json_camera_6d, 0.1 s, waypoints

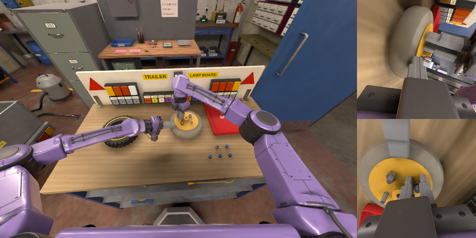R 9 -15 678, 0 67 74, -65 -57 51, 16. L -34 29 646, 85 -4 53, 33 -73 -59, 0. Base. Head -1 48. Camera 566, 0 -67 -74
{"right": {"position": [0.009, -0.015, 0.678], "rotation": [-0.763, 0.481, -0.432, -0.646, -0.569, 0.508], "gripper": 0.016}, "left": {"position": [-0.034, 0.029, 0.646], "rotation": [-0.413, -0.680, 0.606, 0.332, -0.732, -0.595], "gripper": 0.000}, "base": [0.000, 0.000, 0.000], "head": [-0.014, 0.839]}

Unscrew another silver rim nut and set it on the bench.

{"right": {"position": [0.009, -0.016, 0.679], "rotation": [-0.788, 0.458, -0.412, -0.616, -0.588, 0.525], "gripper": 0.022}, "left": {"position": [-0.034, 0.034, 0.650], "rotation": [-0.405, -0.677, 0.615, 0.352, -0.736, -0.579], "gripper": 0.000}, "base": [0.000, 0.000, 0.000], "head": [-0.017, 0.833]}
